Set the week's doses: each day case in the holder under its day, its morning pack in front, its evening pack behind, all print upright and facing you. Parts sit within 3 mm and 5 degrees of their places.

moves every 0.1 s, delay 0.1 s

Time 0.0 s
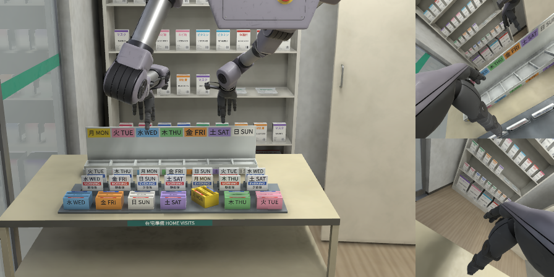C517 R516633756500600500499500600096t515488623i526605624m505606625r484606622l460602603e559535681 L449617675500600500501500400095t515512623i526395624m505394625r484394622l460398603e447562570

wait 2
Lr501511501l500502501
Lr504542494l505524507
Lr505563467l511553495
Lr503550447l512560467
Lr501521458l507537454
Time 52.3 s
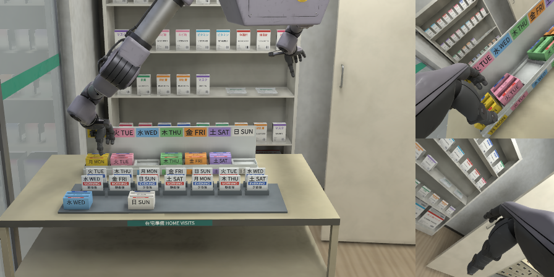C517 R602597844531589535517459590096t515488623i526605624m505606625r484606622l460602603e595521736 L407645694504598519476519405064t515493625i524413625m505413626r489460566l473463560e438560607

hold
hold
B496501505
B485505517
B470511534
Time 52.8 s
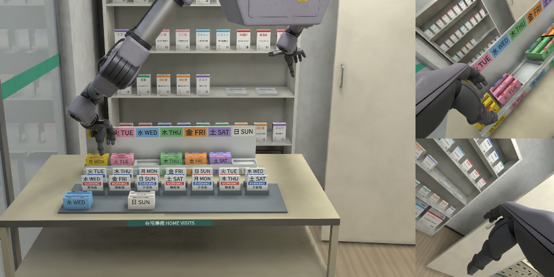C517 R601597844531589535516459590096t515488623i526605624m505606625r484606622l460602603e594521735 L407645693504598519476519405064t515493625i524413625m505413626r489460566l473463560e438559606

B457516549
B450518557
B450518558
B457515550
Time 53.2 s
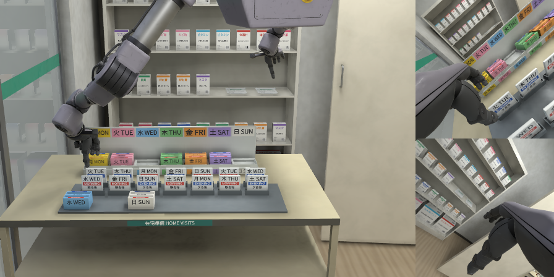C517 R571597832526589539504459591096t515488623i526605624m505606625r484606622l460602603e579521723 L399645656502598519489519402064t515493625i524413625m505413626r489460566l473463560e441559575

B468511537
B483506520
hold
hold
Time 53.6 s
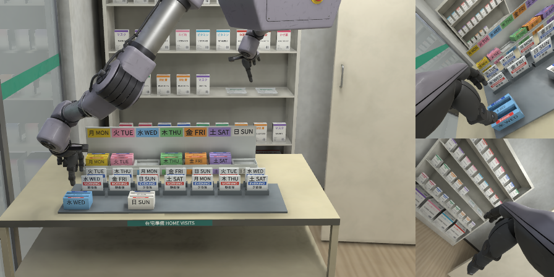C517 R547598817521589541494459591096t515488623i526605624m505606625r484606622l460602603e567521711 L396645623500598519500519402064t515493625i524413625m505413626r489460566l473463560e447559547

hold
hold
hold
hold
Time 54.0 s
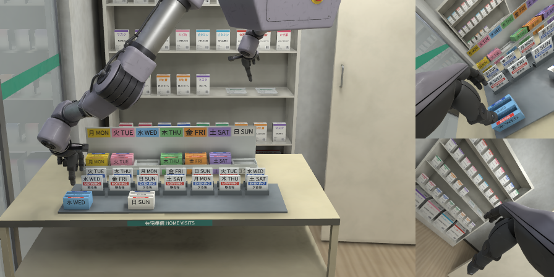C517 R547597818521589541494459591096t515488623i526605624m505606625r484606622l460602603e567521712 L396645624500598519500519402064t515493625i524413625m505413626r489460566l473463560e447559548

L500508499
L500516498
L501518499
L500515499
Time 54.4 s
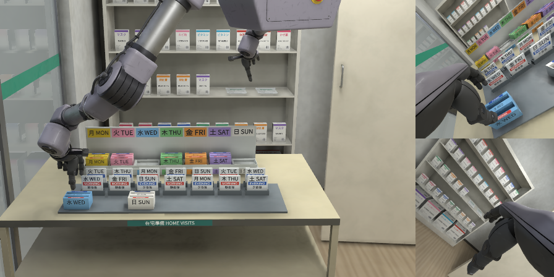C517 R547597818521589541494459591096t515488623i526605624m505606625r484606622l460602603e567521712 L396649624500598519500519402064t515493625i524413625m505413626r489460566l473463560e447561550

L500509499
hold
hold
hold
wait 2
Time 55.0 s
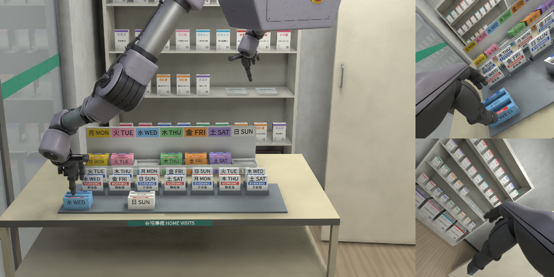C517 R547597818521589541494459591096t515488623i526605624m505606625r484606622l460602603e567521711 L396653623500598519500519402064t515493625i524413625m505413626r489460566l473463560e448562554

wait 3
L500512500t500497500i500504500m500504500
L499524500501500500500t500496500i500505500m500505500
L500526502t500496500i500505500m500505500
L500521501t500496500i500505500m500505500
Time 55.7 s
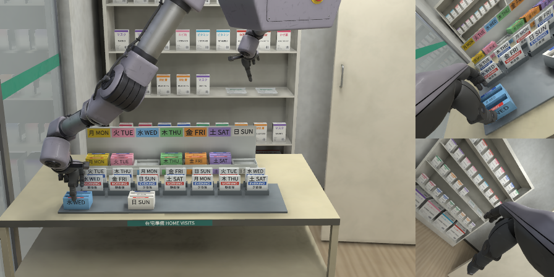C517 R547597818521589541494459591096t515488623i526605624m505606625r484606622l460602603e567521711 L396658623500598520500520402059t515491625i524417625m505416626r489460566l473463560e447564559

L500513500t500496500i500505500m500505500
L500505500t500496500i500505500m500506500
Lt500499500i500501500m500501500
Lt500494500i500502500m500502499r500500499l500499499
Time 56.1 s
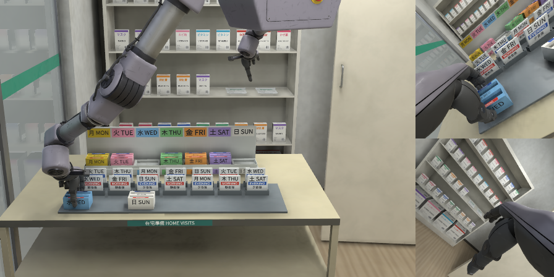C517 R547597818521589541494459591096t515488623i526605624m505606625r484606622l460602603e567521711 L396664624500598520500520402052t515489625i523421625m505421626r489460566l473463560e445564568

Lt500489499i500504500m500504499r500500497l500500497
L500499500t500488499i500505500m500505499
L501488501t501488498i499507499m500507498r500500497l500500497
L504475505m500508498r500500497
L512465513t501488499l500500498
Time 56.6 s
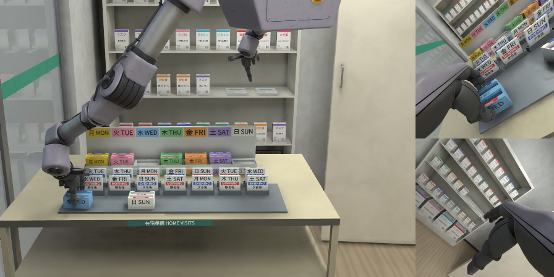C517 R547597818521589541494459591096t515488623i526605624m505606625r484606622l460602603e567521711 L396662624500598520500520402050t515487624i523421626m505421625r489460562l473463557e447564565

L521459523m500506499r500500497l500500498
L527462532
L529469538r500499497l500499498
L530478543500499499500
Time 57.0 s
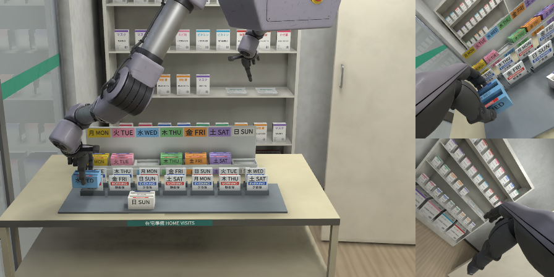C517 R547597818521589541494459591096t515488623i526605624m505606625r484606622l460602603e567521712 L404646632499598519500519402050t515488624i523422625m505422625r489460559l473462554e453564551

L530485545
L531490549r500499499l500499498
L530495549
L529498549501499500500
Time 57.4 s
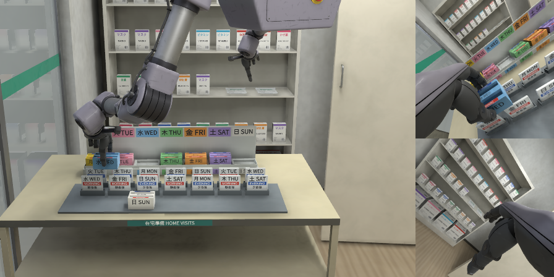C517 R547597818521589541494459591096t515488623i526605624m505606625r484606622l460602603e567521711 L417639651500598519501519402050t515488625i523422625m505422625r488459557l473461552e465572559

L529499549
L529501548
L529503550
L526507549
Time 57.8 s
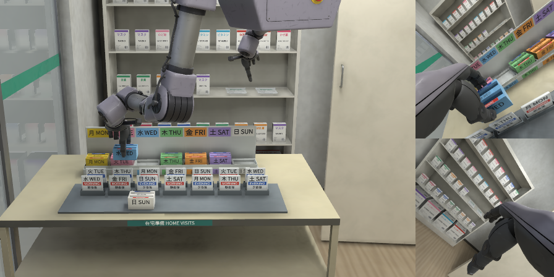C517 R547597818521589541494459591096t515488623i526605624m505606625r484606622l460602603e567521711 L428639669500598520502520402050t515488625i523422625m505422625r488458556l472461551e478578578

L523510548500499500500
L520516547
L516522544
L509522531
